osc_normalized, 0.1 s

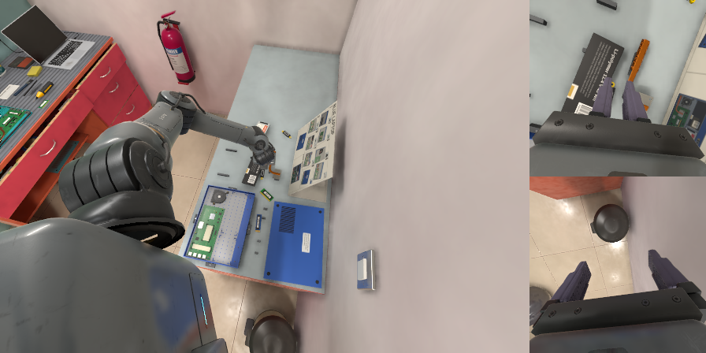R 114 -222 160, 12 4 -99, 87 -49 9, 94. L 361 565 75, 15 37 -91, 92 -38 0, 21. Base. Head 70 63. Camera 181 60 960, 15 43 -89, 94 -33 0

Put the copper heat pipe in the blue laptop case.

[0.000, 0.000, 0.000, 0.000, 0.000, 0.000, -1.00, 0.075, 0.021, -0.015, 0.008, 0.002, -0.088, 0.55, 0.000, 0.000, 0.000, 0.000, 0.000]
